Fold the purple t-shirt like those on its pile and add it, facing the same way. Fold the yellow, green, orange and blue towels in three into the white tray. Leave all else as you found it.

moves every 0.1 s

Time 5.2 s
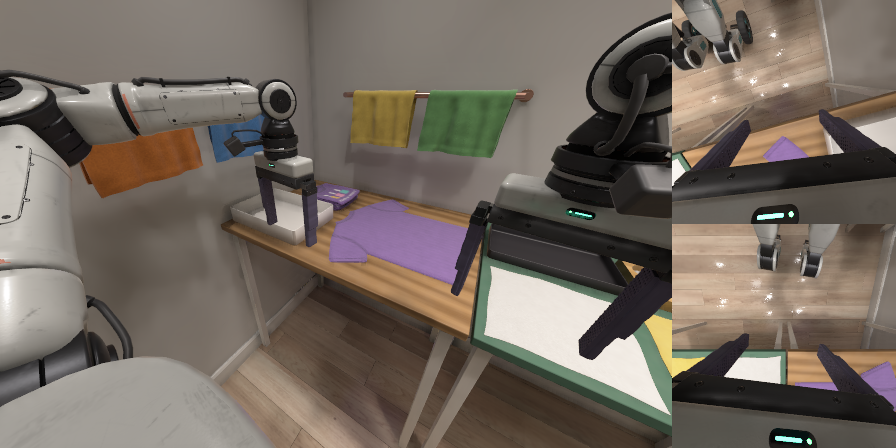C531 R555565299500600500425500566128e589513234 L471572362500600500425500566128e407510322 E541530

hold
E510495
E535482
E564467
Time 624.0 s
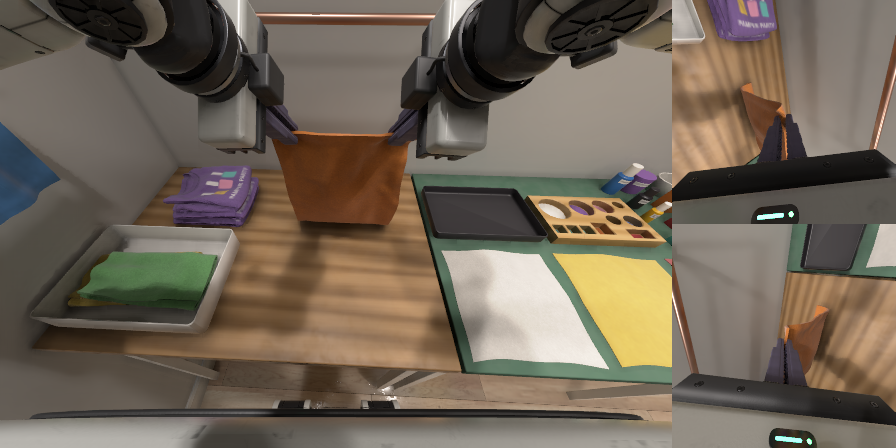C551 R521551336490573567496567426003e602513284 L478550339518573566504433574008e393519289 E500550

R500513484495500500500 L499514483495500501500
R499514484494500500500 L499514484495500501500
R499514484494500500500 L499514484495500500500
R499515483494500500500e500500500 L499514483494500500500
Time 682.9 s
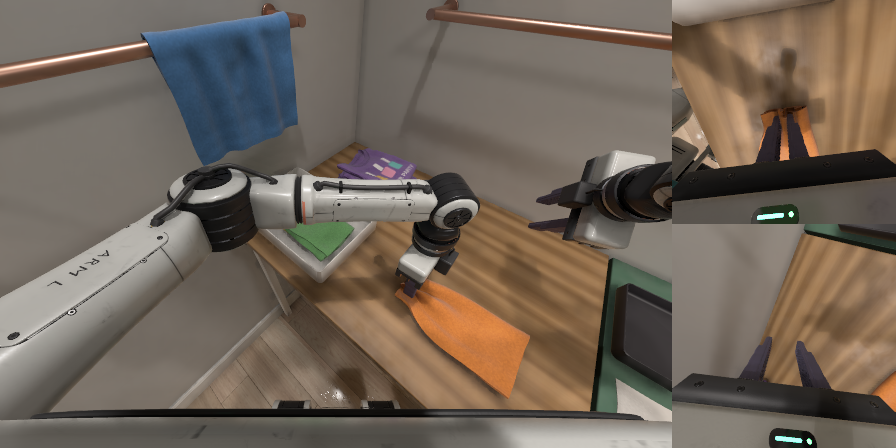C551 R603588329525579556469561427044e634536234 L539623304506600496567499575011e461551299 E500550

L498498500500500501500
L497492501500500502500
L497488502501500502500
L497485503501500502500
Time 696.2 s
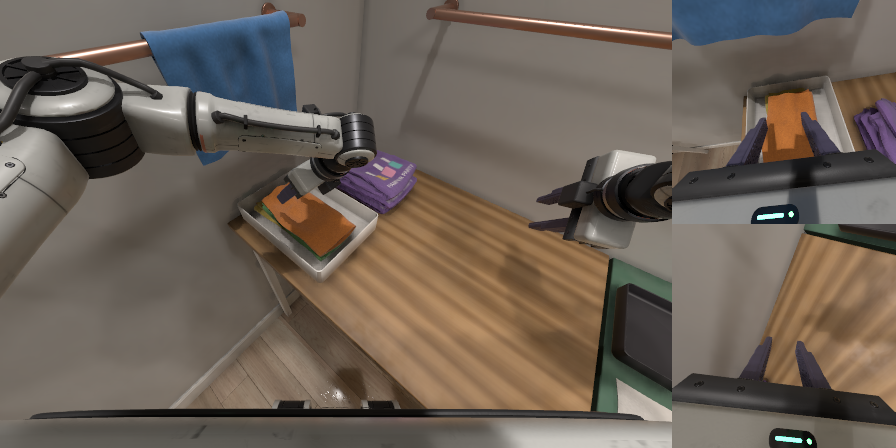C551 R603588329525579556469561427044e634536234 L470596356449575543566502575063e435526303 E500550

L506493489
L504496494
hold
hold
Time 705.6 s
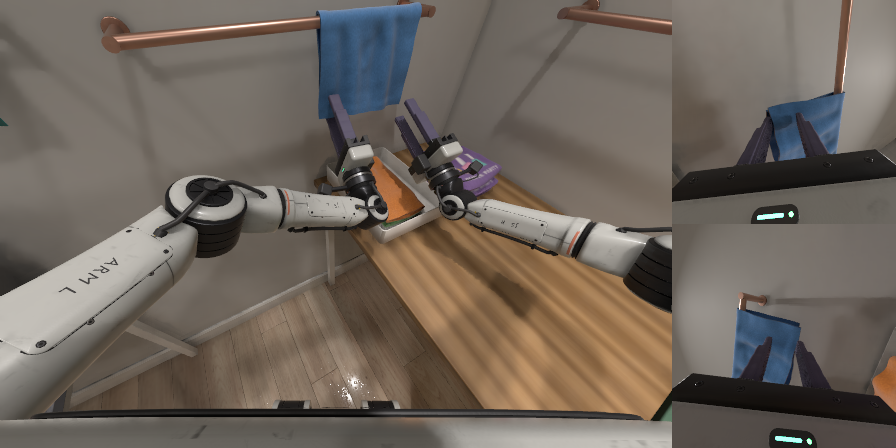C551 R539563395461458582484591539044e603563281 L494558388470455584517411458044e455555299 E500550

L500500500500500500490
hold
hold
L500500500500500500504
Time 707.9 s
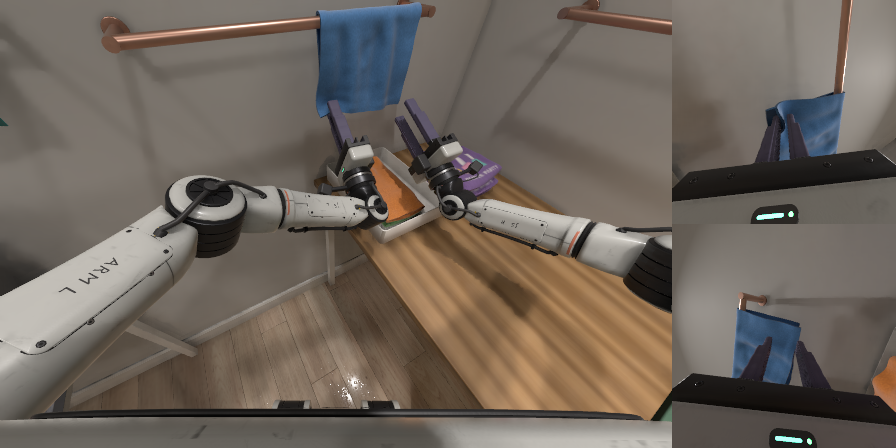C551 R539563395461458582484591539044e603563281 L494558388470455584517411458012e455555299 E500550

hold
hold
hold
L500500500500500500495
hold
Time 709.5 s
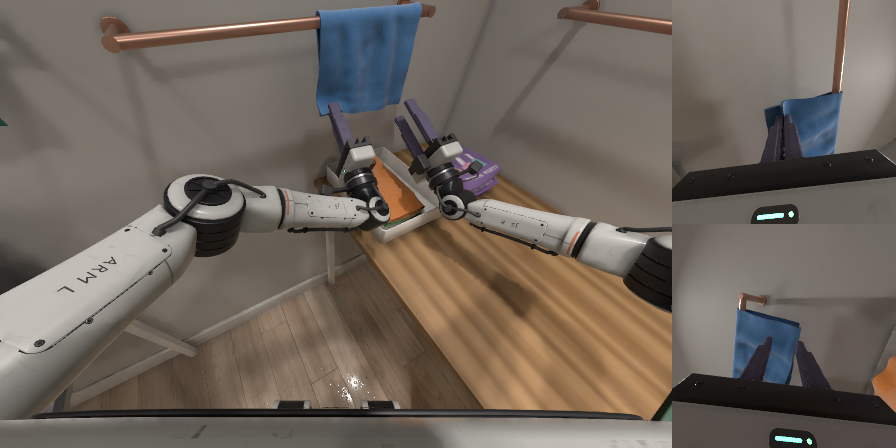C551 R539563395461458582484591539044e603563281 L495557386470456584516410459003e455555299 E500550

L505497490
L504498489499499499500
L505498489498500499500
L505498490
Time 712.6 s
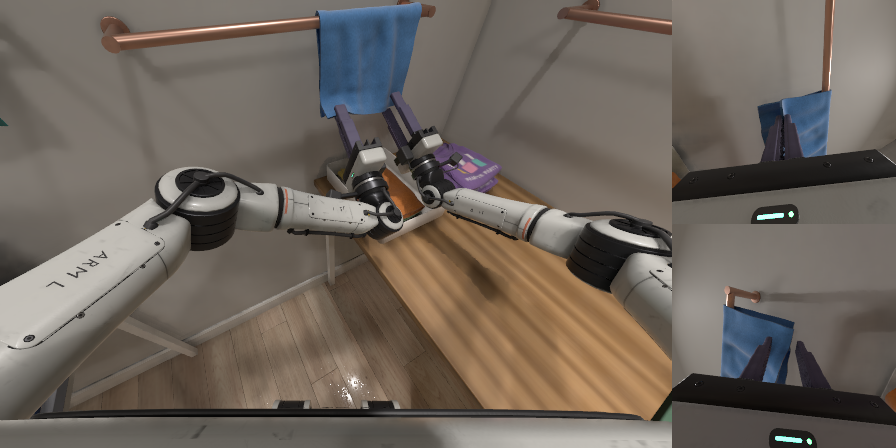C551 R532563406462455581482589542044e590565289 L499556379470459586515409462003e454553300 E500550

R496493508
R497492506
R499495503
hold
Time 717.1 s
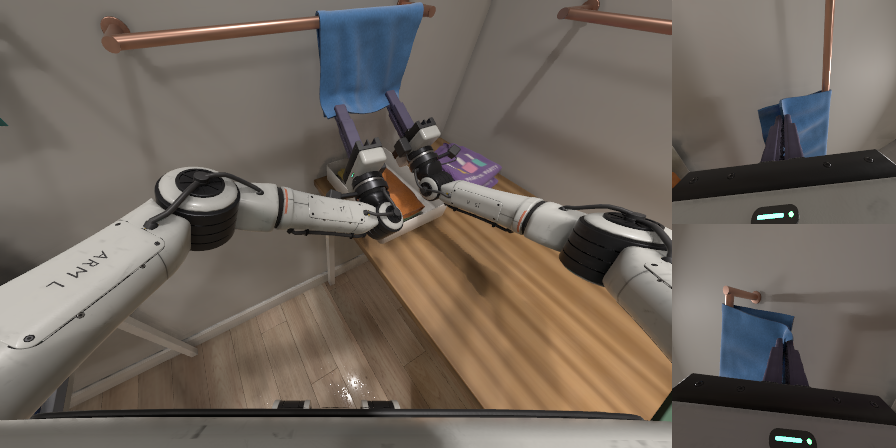C551 R531560409462455581482589542006e588564291 L499556379470459586515409462003e454553300 E500550

R499501500
R499501500500500500490
hold
hold
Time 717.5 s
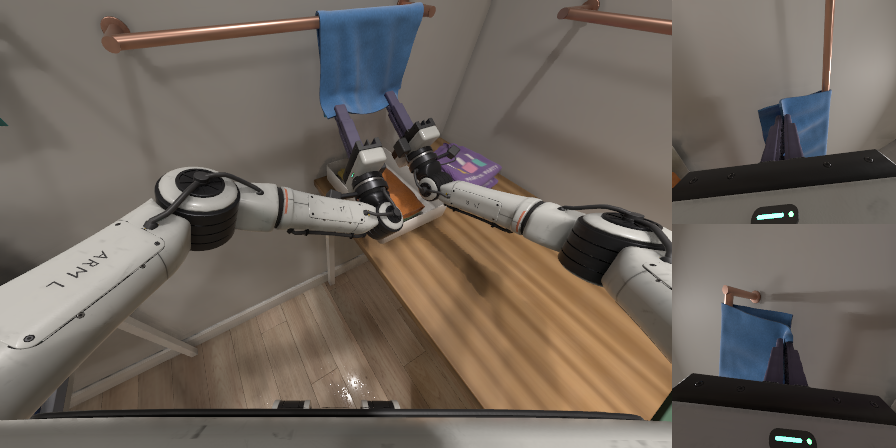C551 R531560409462455581482589542004e587564291 L499556379470459586515409462003e454553300 E500550

hold
hold
hold
hold
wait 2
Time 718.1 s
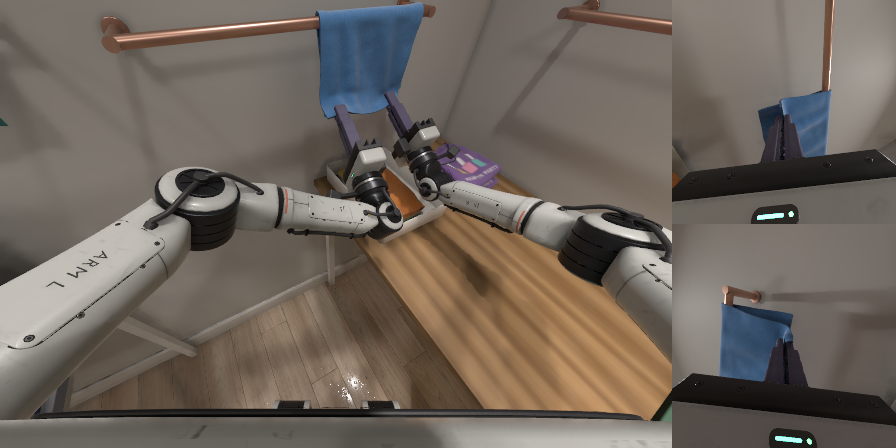C551 R531560409462455581482589542004e587564291 L499556379470459586515409462003e454553300 E500550

R503496496498501499500 L499500500499500499500
R506493492497502498500 L499499500498500499500
R507491490496501498500 L500497500498500499500
R506491490496501498500 L500497500498501499500
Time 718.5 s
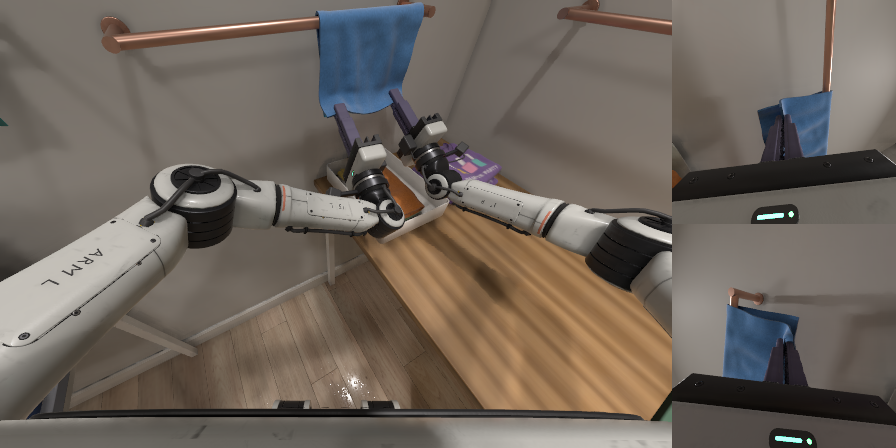C551 R533557405463460584485592537004e594562288 L498555379469462587514408464003e453552301 E500550

R506489490496501498500 L500497500497501499500
R506489490496501498500 L499495500497501499500
R506488490495502498500 L500493499496502498500
R505488490494503498500 L501491497494502498500e492485504
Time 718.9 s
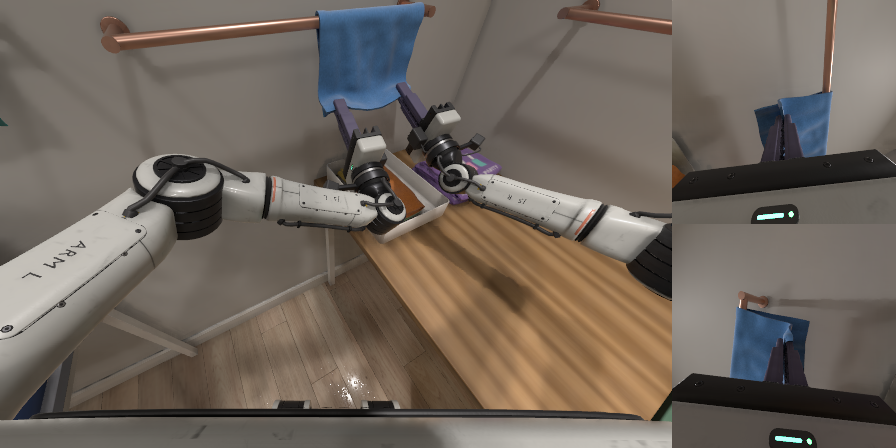C551 R536552401464467588489595531004e603560283 L498553379471468590511405470003e450549302 E500550

R505486490494503498500 L502488494493502498500
R505486490494503497500 L502486492493503498500
R505486490493502497500e515479493 L503485491493503498500
R505487489493502498500e514474494 L503485491493503497500
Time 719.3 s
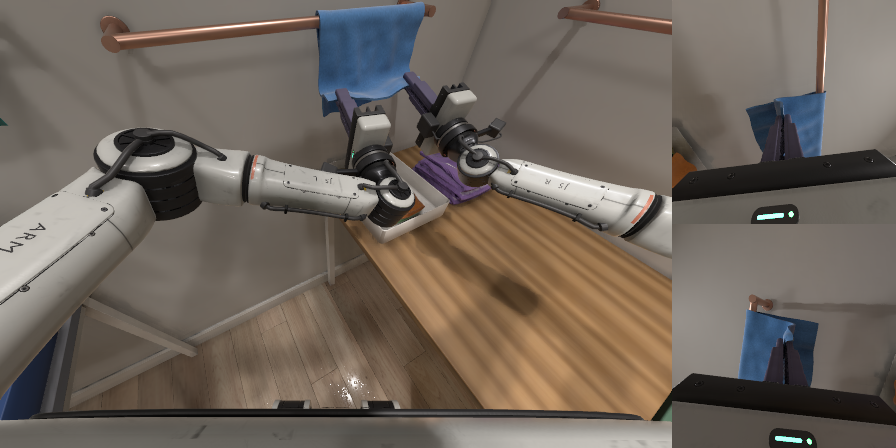C551 R538546396467478592493597521004e610553279 L500546375474479594507402480003e445542303 E500550

R506488489492503498500e513475493 L504485491493503497500
R506488488492503498500e511475493 L503486491493503498500
R506488487492503498500 L503488491493503498500
R506488487491503498500 L503488491492503498500
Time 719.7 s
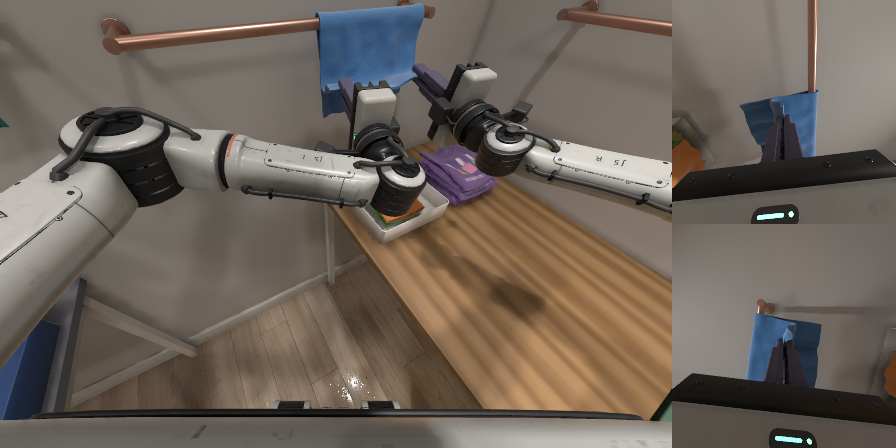C551 R540541390471490595497599510004e615542276 L501541371479490597503400491003e441537304 E500550

R506488487491502498500 L504488490492504498500
R506488487491502498500 L504488489492504498500
R505489486491503498500 L504487489492504498500
R505489485491503498500 L504488489492504498500
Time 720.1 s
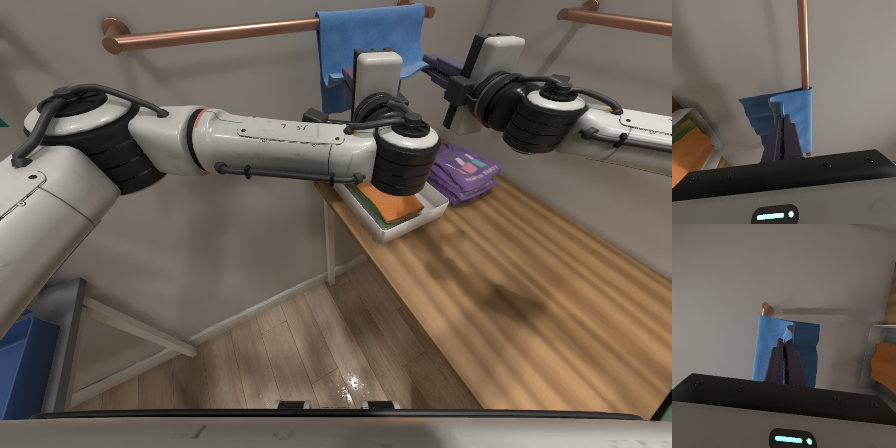C551 R543535384474503597500600497004e618531272 L503535366485504599500400504003e438533304 E500550

R506489485491503498500 L504489489491504498500
R507489485491503498500 L504488489491504498500
R506489485491502499500 L504488488492504498500
R505489484491502499500 L504489488492504498500
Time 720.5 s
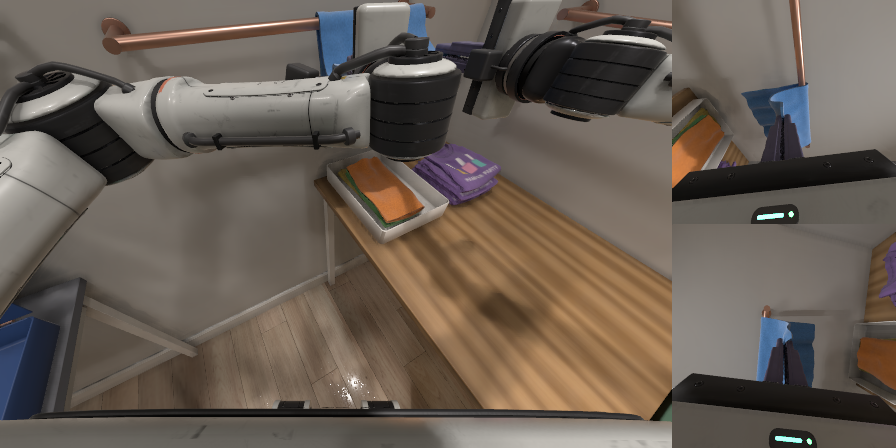C551 R546530377478516596502599484004e620522267 L505530361492517598497401517003e436529304 E500550

R506489484490503499500 L505488489491504498500
R506489483490502500500 L505488488491505498500
R506489483491502500500 L504489488491505499500
R506489483491502500500e500484490 L504489488492504499500
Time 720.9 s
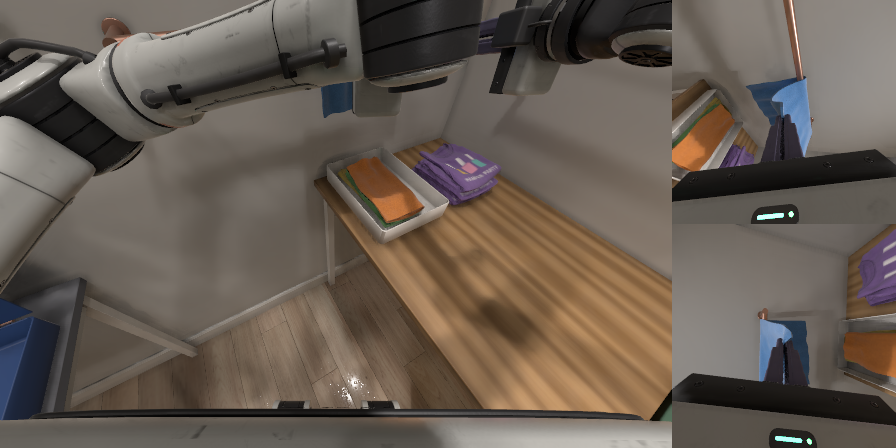C551 R548525369481529594502596471004e621516263 L506525356499530595497405530003e436526303 E500550

R506490483491502500500 L505489488491504498500
R507489483491502500500 L505490488491505498500e500489498
R507490483491502500500 L505490488492505499500e496484497
R506490482491502499500 L504490488492504499500e496481496
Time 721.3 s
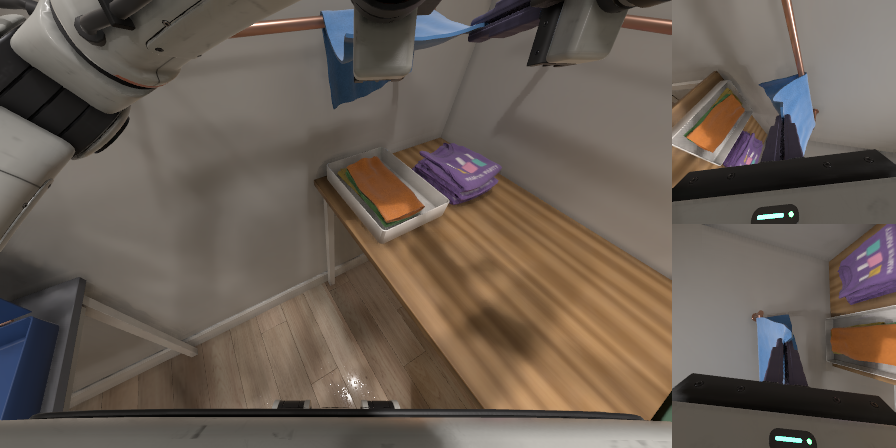C551 R551520361484541590501591458004e622510259 L509520350507542591498409542003e436520302 E500550

R506491482491502499500 L504491488491504499500e496480495
R505491483491502500500 L504491488492504499500e495479494
R505492483493503500500 L504491489493504499500e495479493
R505492483495503500500 L504492489494504499500e495480493
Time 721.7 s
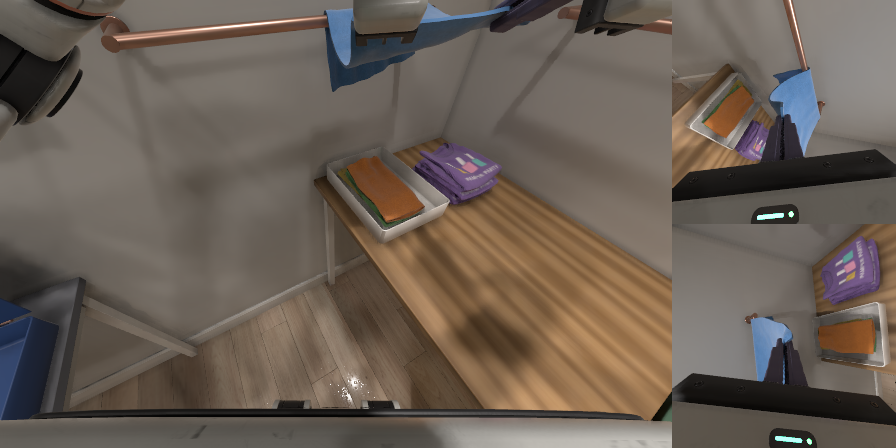C551 R553516353487551585499586448004e621506257 L511516345513552585499415552003e434511300 E500550

R505492483495503501500 L504492489495504500500e495482493
R505493483495503501500 L505492489496504500500e496482492
R505493484495502500500 L504493489495503500500e498484493
R505493484495502500500 L504493489495503500500e499487494
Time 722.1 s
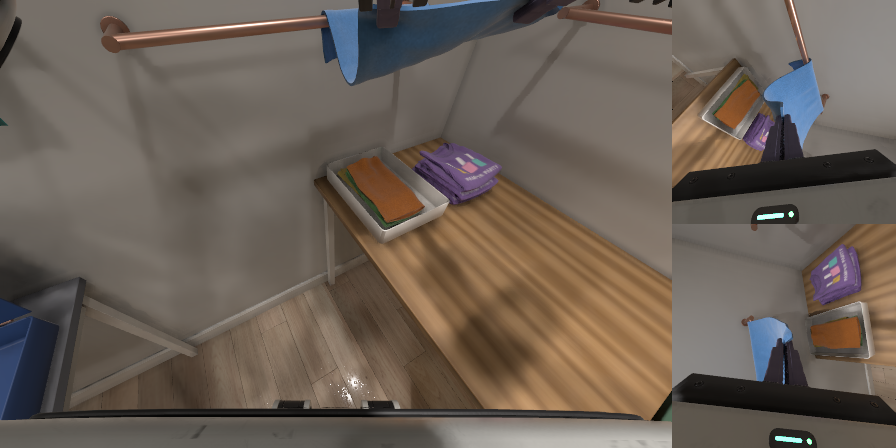C551 R556512346490557582497582442004e621504254 L512512340517558580502419558003e432503297 E500550

R505493484496503501500 L504493489496504500500e499489494
R504493484496503501500 L503493490496503500500e499491495
R504494485495502500500 L503494490496503500500e501492496
R504494485496502500500 L504495490496503500500
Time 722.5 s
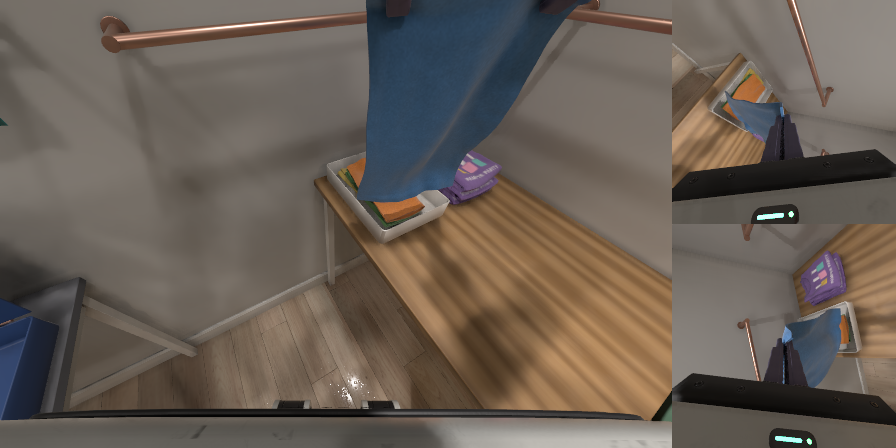C551 R558509339492562578494578438004e621502252 L514509335521562575505422563003e432499294 E500550

R504495485496502501500 L504495491496503500500
R504495485496502501500 L503495491496503500500e500491495
R504495486496502500500 L503495491497503500500e499489493
R504496487496503500500 L503495491497502500500e500491494
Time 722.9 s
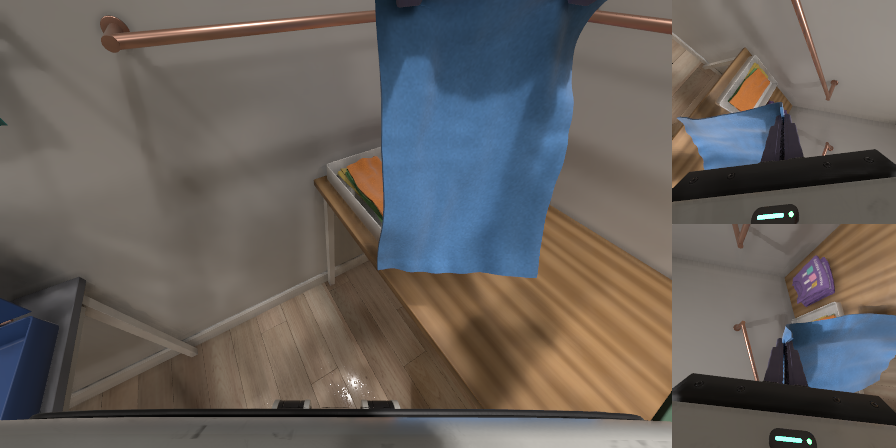C551 R559507332494566575491574434004e621500250 L516507331524566571508426566003e432495292 E500550

R503496487496502500500 L503495492496502500500e501494496
R503496488497502500500 L503496493497502500500
R502498493 L501498495498502500500
hold
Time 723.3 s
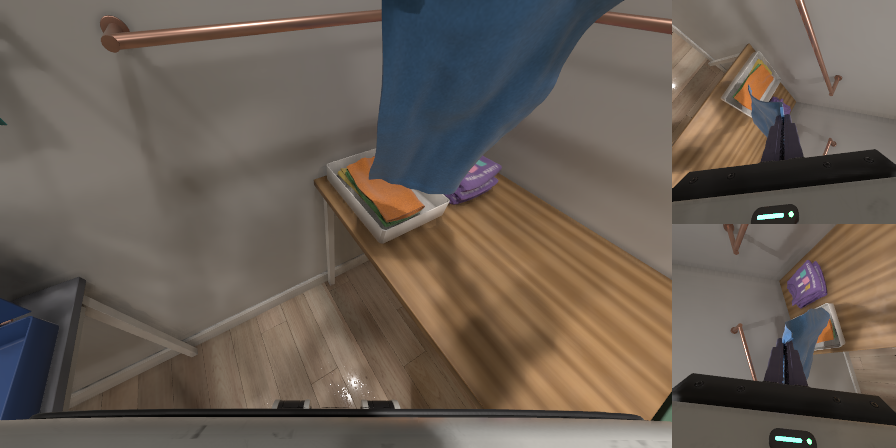C551 R560506328496568573489572432004e620499249 L516505328526569568510428569003e433493291 E500550

R500500500
hold
hold
hold
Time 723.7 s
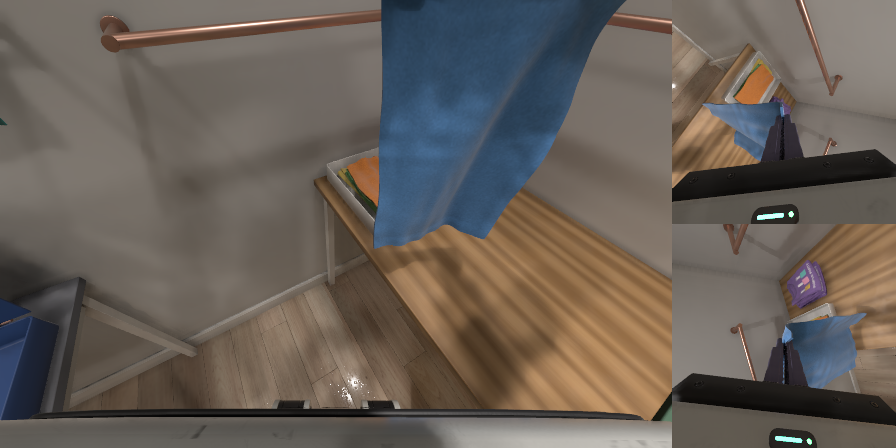C551 R560505328496568573489572432004e620499249 L516506328526569568510428569003e433494291 E500550

hold
hold
hold
hold
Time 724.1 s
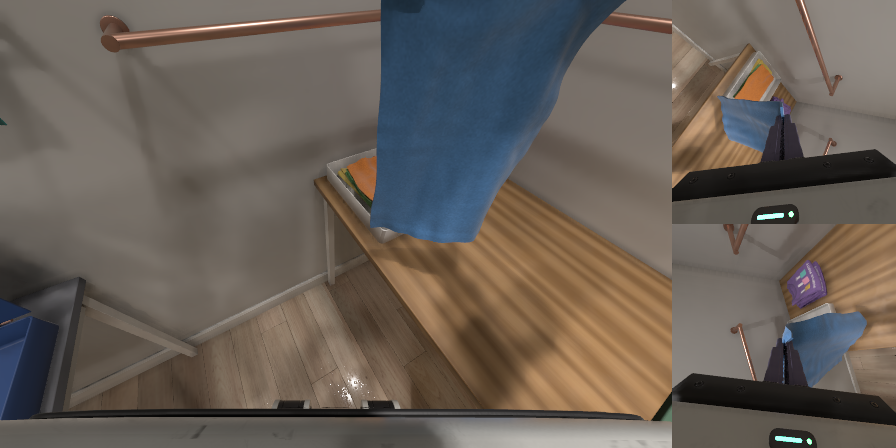C551 R560506328496568573489572432004e620499249 L516506328526569568510428569003e433494291 E500550

hold
hold
hold
hold
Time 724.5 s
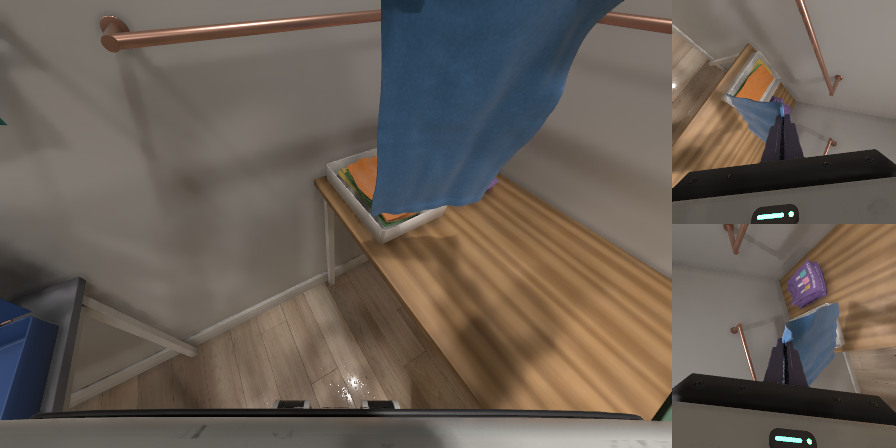C551 R560506328496568573489572432004e620499249 L516506328526569568510428569003e433494291 E500550

hold
hold
B502500497
B509500487
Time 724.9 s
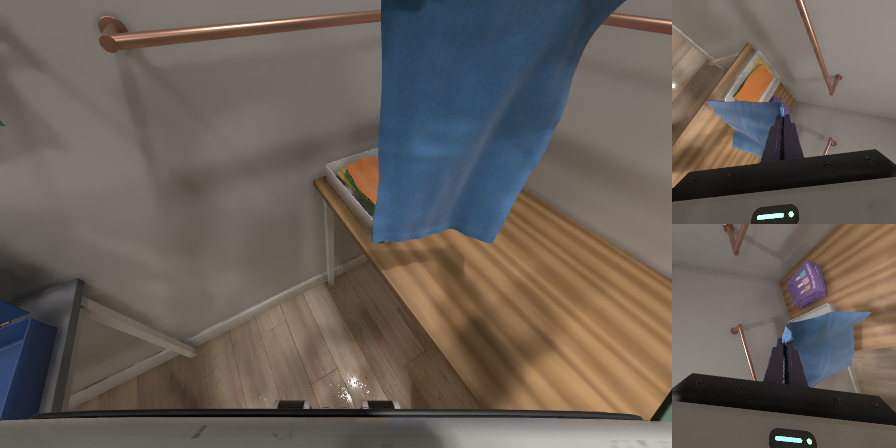C550 R560505328496568573489573432004e620499250 L516505328526569568510428569003e432494291 E500550

B519500470
R502501502 L502501502 B529499454
R502502502499500501500 B536498443
R502501500 L502501501 B540497438
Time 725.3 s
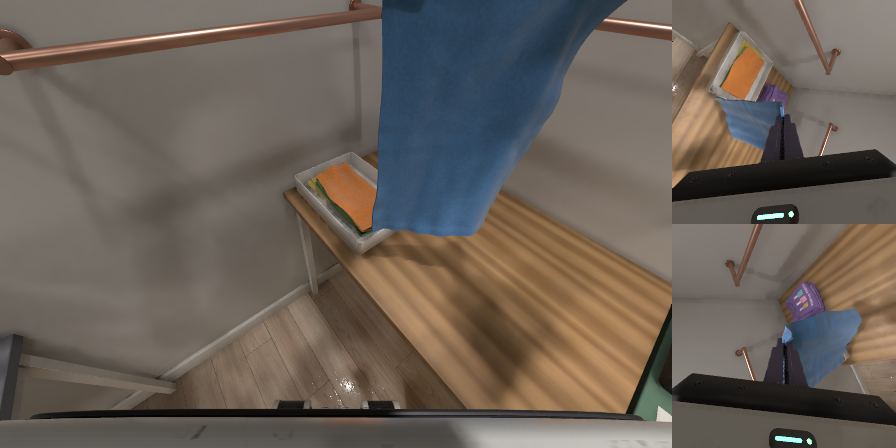C551 R561506328496568573489572432004e619499250 L517506328526569568510428569003e431494287 E500550

B541497437
B538498441
R500500500 B531499450
B522499464
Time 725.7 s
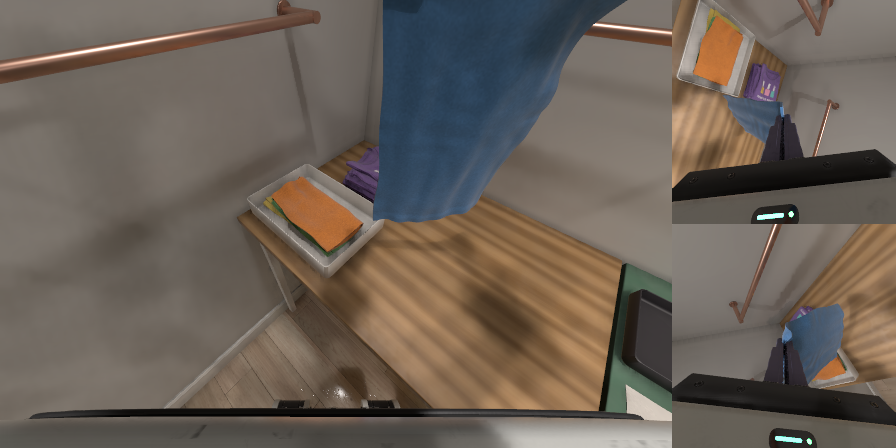C551 R561506328495569573489572431004e620499249 L517506328526569568510429569003e432493289 E500550

L499499498 B512500481
R499499499 B503500492
L498499499 B499500489
R499499499 L499499499 B499500477
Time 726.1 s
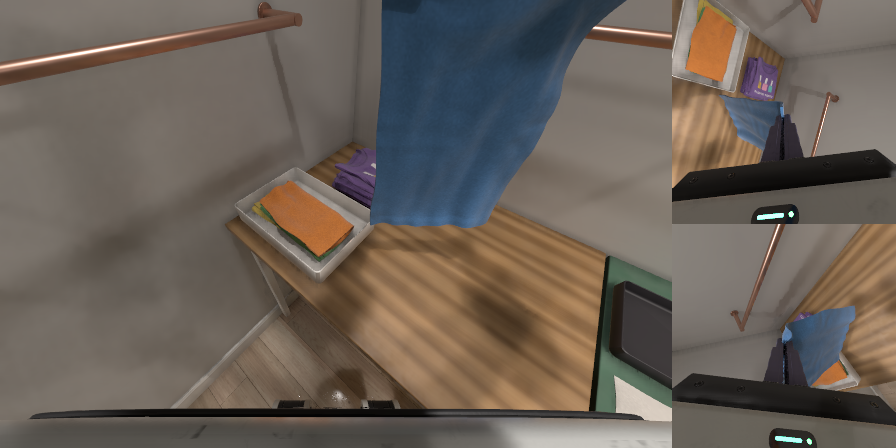C550 R560506328496569573489572431004e620499251 L517505328526569568510428569003e432494291 E500550

B500500464
R502500500 L501501500500500501500 B500500453
L501500499 B500500444
L501499499 B500500437
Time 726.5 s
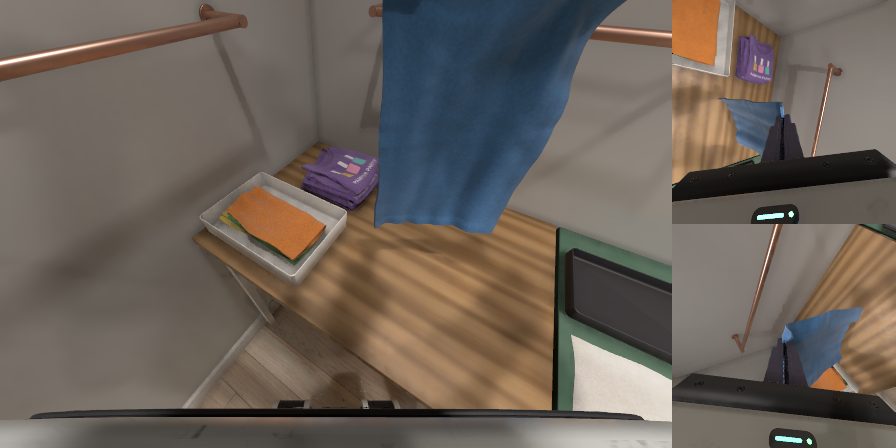C551 R561505328496568573489572431004e619499252 L517506328526569568510428569003e431494290 E500550

B501500431
B501500427
L501500500 B500500425
R501500499 B500500426
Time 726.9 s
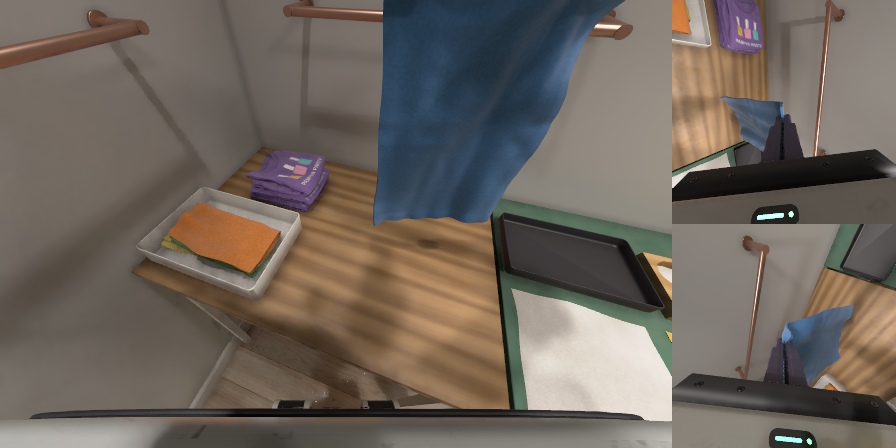C551 R561506328495569573489572431004e619499253 L517506328525569568510428569003e431493289 E500550

B500500429
B500500434
L499500500 B500500440
R499500500 B500500449
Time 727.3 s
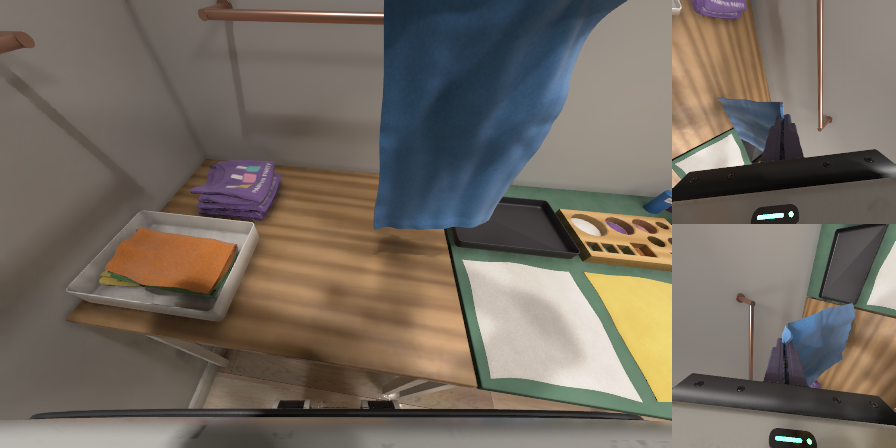C551 R561506328495568573489572432004e620499252 L517506328525569568510428569003e432493290 E500550

L499500500 B500500459
R499500501 B500500470
R499500501 B500500481
L499500500
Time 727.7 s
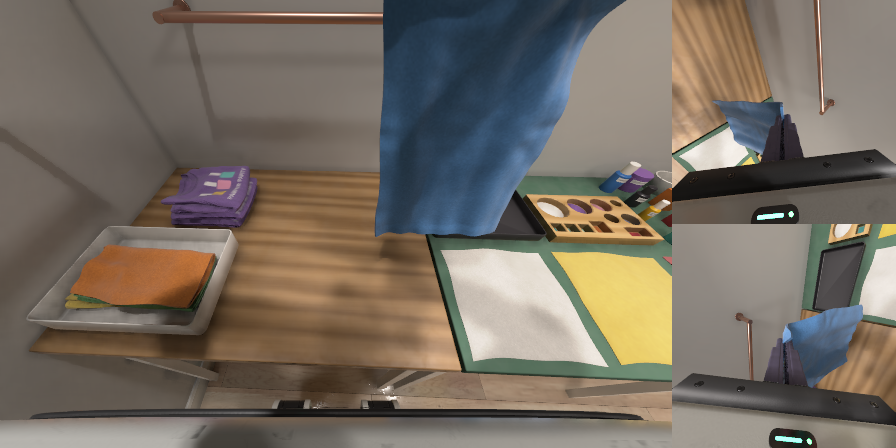C551 R561506328495569573489572431004e620499250 L517506328525569568510428569003e433493291 E500550

R499500500 L498500500
hold
hold
hold
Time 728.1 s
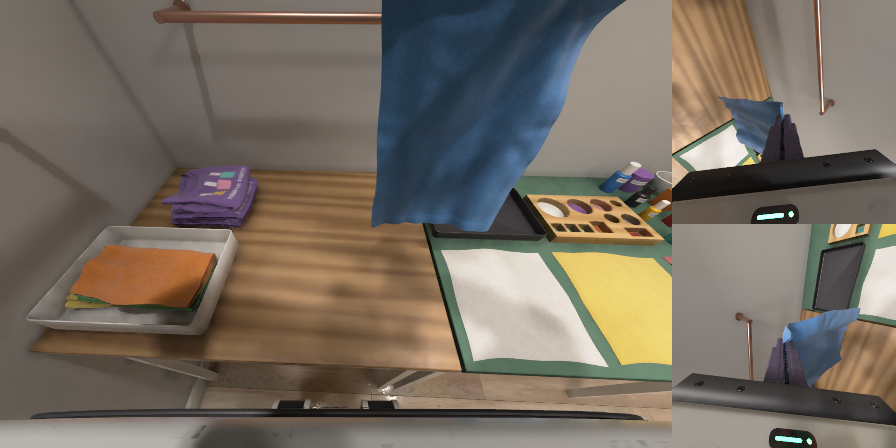C551 R560506328496569573489572431004e620499249 L516506328526569568510428569003e433494291 E500550

hold
hold
hold
R500500500
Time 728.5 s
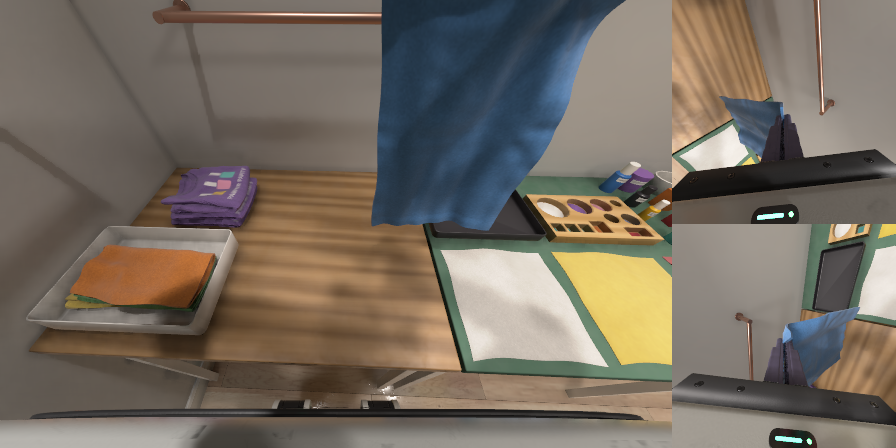C551 R560506328496569573489572431004e620499249 L516506328526569568510428569003e433494291 E500550

hold
hold
hold
R497501503 L496501503
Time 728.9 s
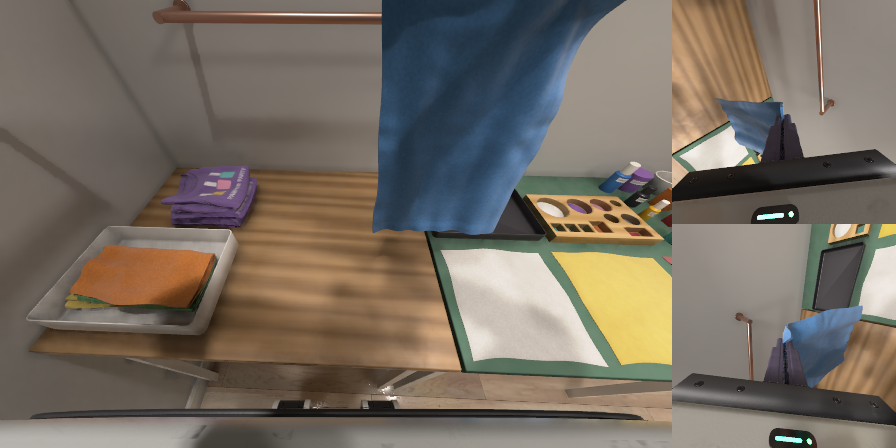C551 R560506328496569573489572431004e620499249 L516506328526569568510428569003e433494291 E500550

R493501506 L493501507
R491502508501499500500 L491502509501499500500
R491502508 L491502509
R491502508 L491502508
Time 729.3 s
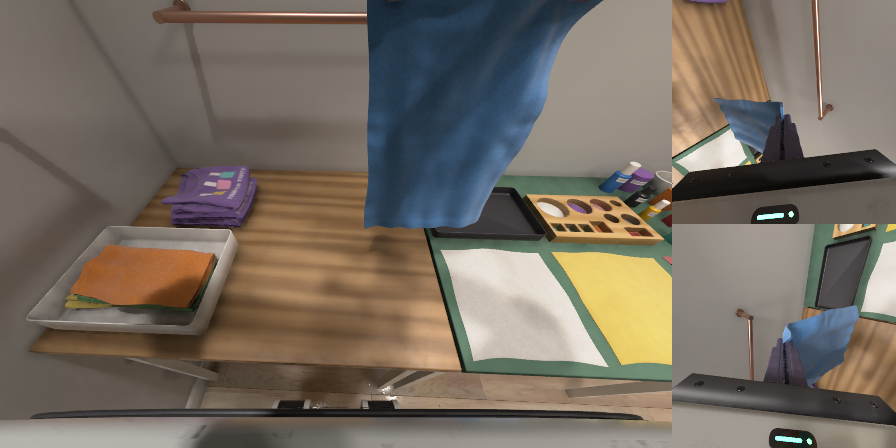C551 R556507331495568573490573432004e618498252 L512506332525568569509428568003e430495292 E500550

R491502509501500500500 L490502509501499500500
R490502510 L490503510
R490502510501499500500 L491503510
R490503510 L490503510501499501500
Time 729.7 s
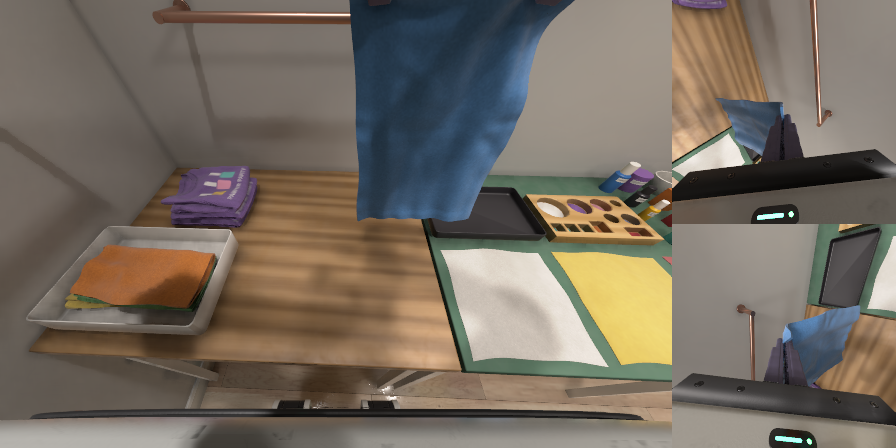C551 R552508336495567574491573433004e616496255 L508508337524567570508427568003e426497293 E500550

R490503510501499500500 L490503510
R490503510 L490503511501499500500
R490504510501499500500 L489504512501499500500
R490504511 L489504512
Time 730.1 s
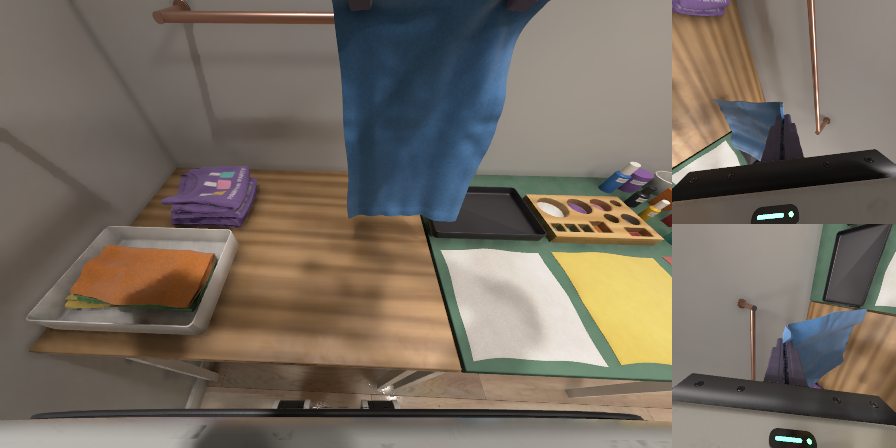C551 R547509341494567574492574433004e613495259 L503509342523567571508426567003e422500293 E500550

R490503512502499500500 L490504511501499500500
R490504512e494496505 L490504512502499500500
R490505511 L490504512
R489504511501499500500 L489504512501499500500
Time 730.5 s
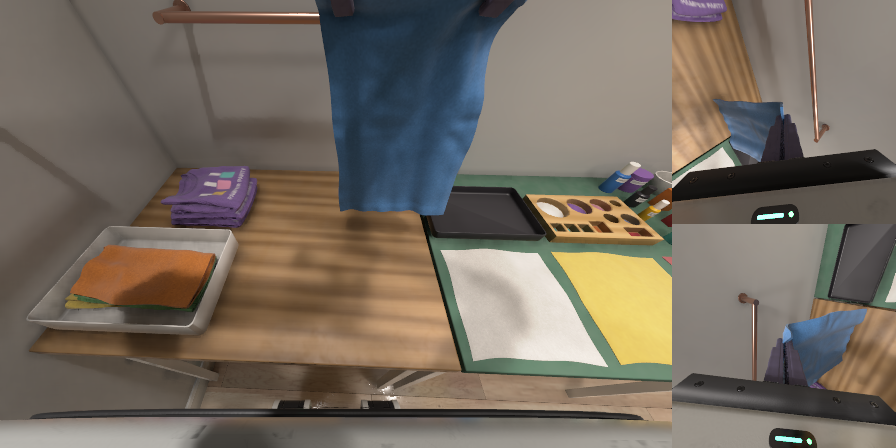C551 R543511346493566575493575434004e610494262 L499511347522565572507425566003e418502294 E500550

R490504512 L489505513
R490504513502499500500 L490505513501499500500
R490505512 L490505513502499500500
R490505512 L490505513502499501500
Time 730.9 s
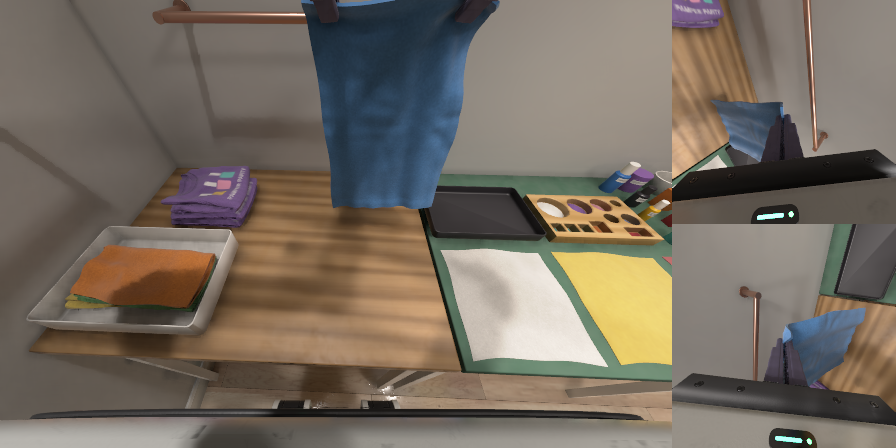C551 R538514351492564576494576435004e607493266 L494514353521564574506424564003e415505295 E500550

R491505512501499500500 L490505513501499501500
R491505513502499499500 L491505513501499500500
R491505513502499500500 L491505513502499500500
R491506512 L491506513
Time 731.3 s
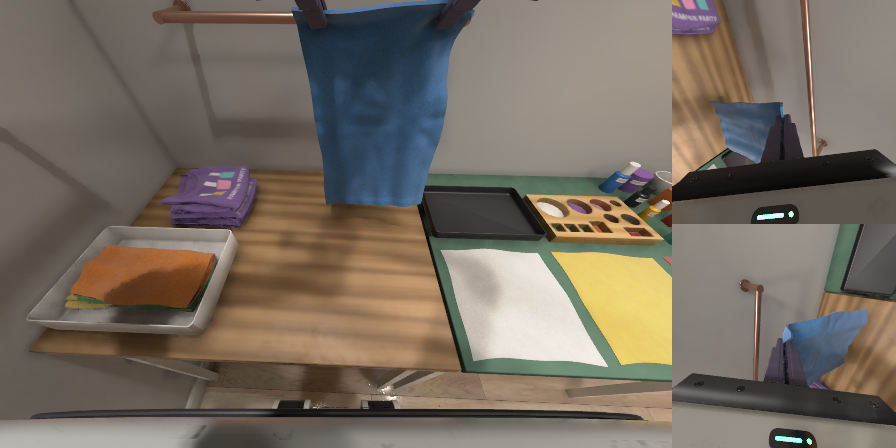C551 R534516357492563577495577436004e604493270 L490516359520563575505423563003e412508295 E500550

R491506512502499500500 L492506512
R492506512 L492506512501499500500
R492506512 L492506513502499500500
R492505512502500500500e493499505 L492506513
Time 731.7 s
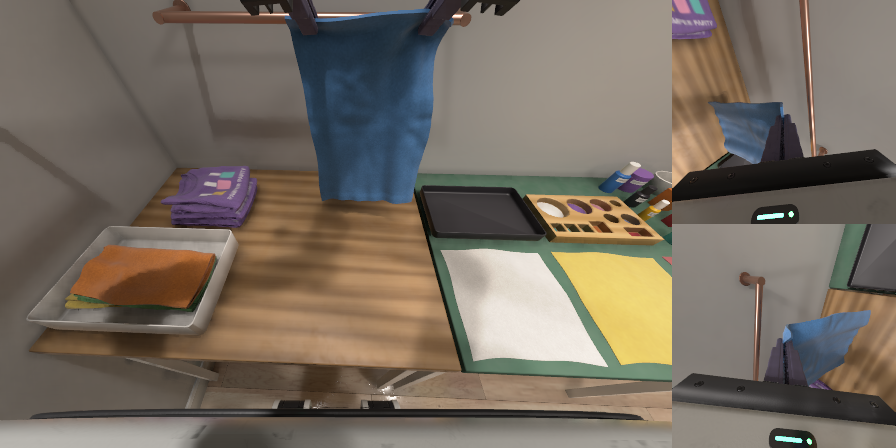C551 R530519363491562578496578437004e600494274 L487519364519562576505422562003e410511295 E500550

R492506512e494499505 L492506512502500499500e493504498
R493506511502499500500e494501506 L493506511
R494507511 L493506511501499500500
R493506511 L493507512501499500500
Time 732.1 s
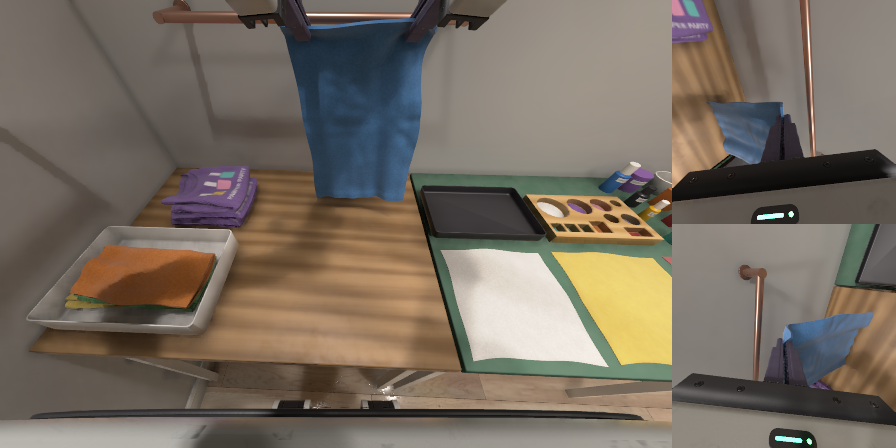C551 R527522368491561579496579439004e597494276 L484522370519560577504421561002e407513295 E500550

R494506511501499500500 L494506512
R494506510502499500500 L494506511502500500500
R494505510 L494506510
R495505510 L494506509501499500500
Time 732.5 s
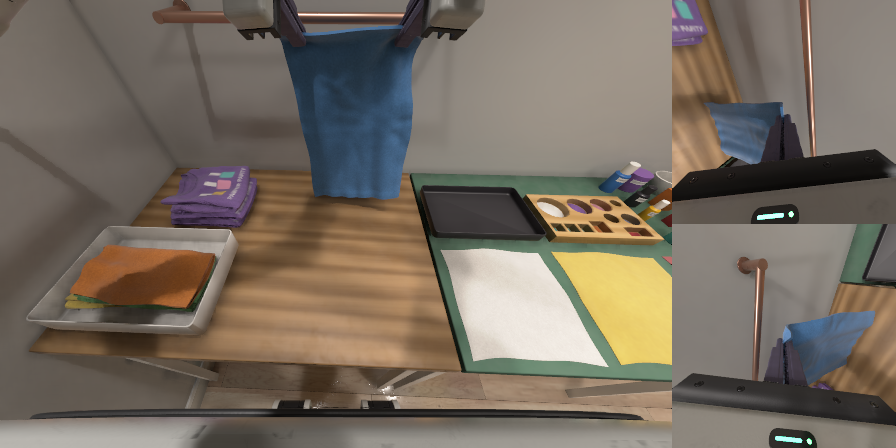C551 R525524373490560580497580440004e595496279 L481524375518559579503420559002e406516295 E500550

R495506509501500500500 L495505510501499500500
R496506509 L496505509
R497505508501499500500 L496505508501500500500
R498502504 L497503505
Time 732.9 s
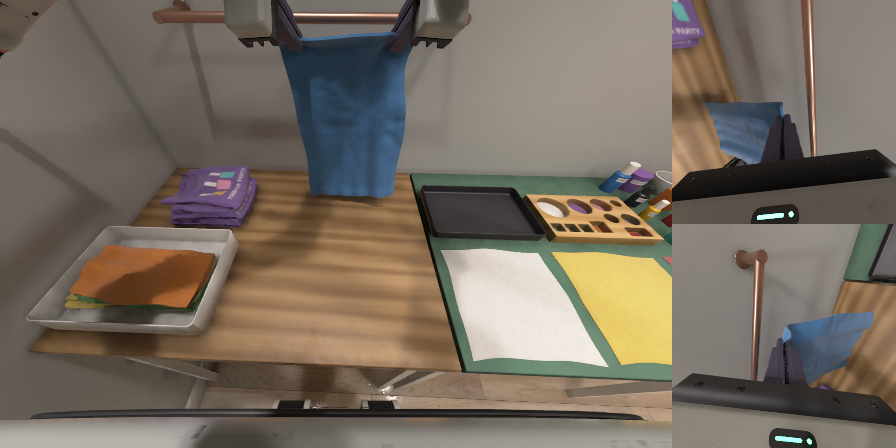C551 R523527376490559580498580440004e593497282 L479527378518558579503419559002e405518295 E500550

R499500501501500500500
hold
hold
hold
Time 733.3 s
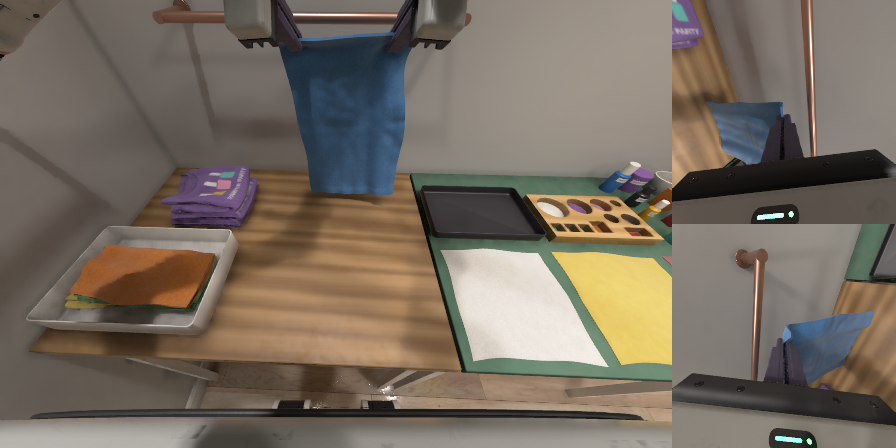C551 R523527376490558580497581441004e592497282 L479527378518558579503419559002e405518295 E500550

L500500500
hold
hold
hold
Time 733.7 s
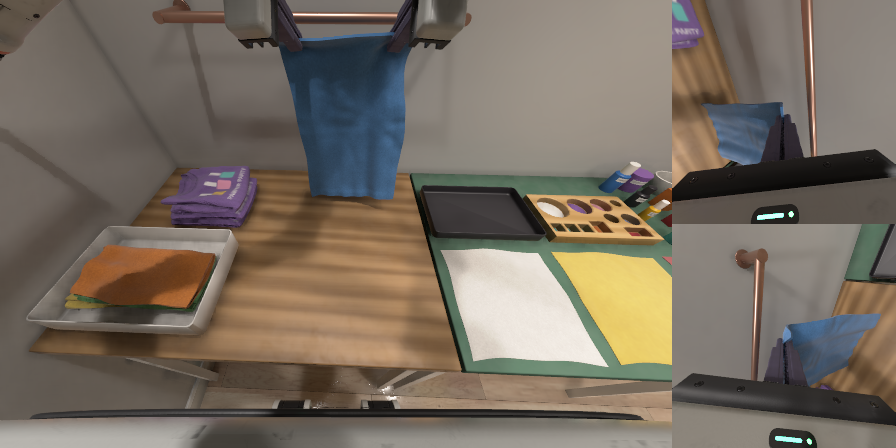C551 R523527376490559580497581441004e593497282 L479527378518558579503419559002e405518295 E500550

hold
hold
hold
hold
